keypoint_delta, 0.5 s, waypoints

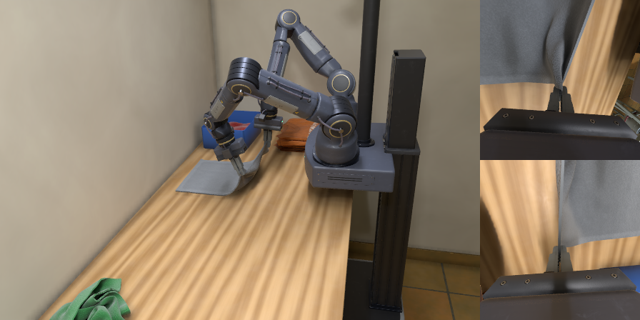R 78 690 1662, -7 100 2, -96 -8 28, 3. L -33 704 1437, 36 93 -11, 89 -38 -26, 3. Base. Camera 809, -2 41 91, 100 5 0

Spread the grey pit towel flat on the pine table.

R548570485498499501506500498 L537559489519488495529488492 B500499500
